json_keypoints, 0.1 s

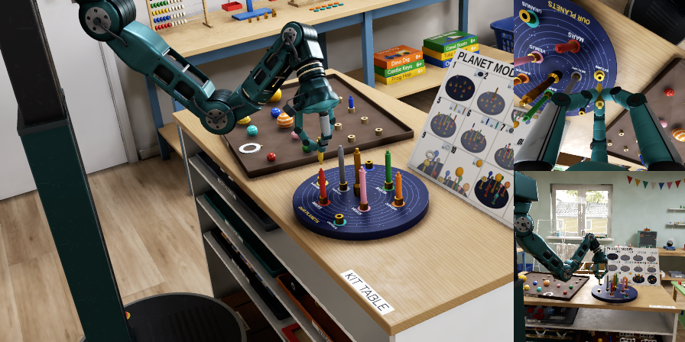R 457 -289 122, 0 0 -100, -1 100 0, 6, tips 0 -11 151, 10 6 152, -11 6 151. Base. Camera -9 -1519 755, 22 86 -46, 94 -31 -12
{"arm": {"points": [457.5, -289.2, 242.1, 457.4, -301.7, 122.0, 457.2, -275.6, 122.1], "thumb": [0.0, -10.5, 151.3], "index": [9.6, 5.6, 151.6], "middle": [-10.7, 6.2, 151.4]}, "base": [0.0, 0.0, 0.000]}

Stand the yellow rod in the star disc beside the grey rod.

{"arm": {"points": [456.5, -289.2, 235.0, 456.4, -300.5, 114.9, 456.3, -276.7, 115.0], "thumb": [0.0, 5.4, 142.3], "index": [-11.4, -6.5, 136.6], "middle": [10.3, -5.8, 136.4]}, "base": [-0.1, 0.0, 0.000]}
